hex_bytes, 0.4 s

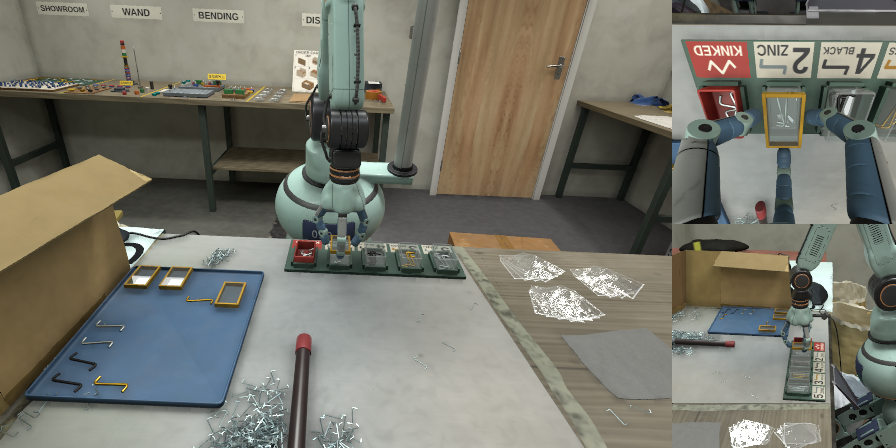R 27 432 759, 0 100 1, 86 0 -51, 56, tips 0 -37 147, 31 18 147, -30 17 146. Base. Camera 488, 2 45 89, 100 -4 0

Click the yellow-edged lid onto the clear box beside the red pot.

8008007E680080080091B800800800800800800800800800800800800
